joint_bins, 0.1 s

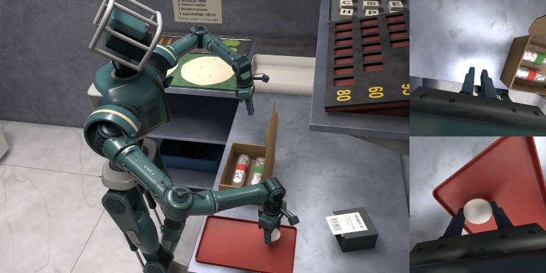R joints 68 32 -79 66 -107 82 -127, 567 -235 915, 2 -1 -100, -34 -94 1, 55. L joints 73 75 -79 121 79 -77 47, 410 304 1027, 20 -8 -98, 0 -100 9, 14. Torso joints 491. Base. Camera 651 -1216 2128, -22 75 -62, 97 24 -6

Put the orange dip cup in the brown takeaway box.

134 131 130 135 131 137 134 115 133 124 132 125 134 120 134 33 128 128 128 128
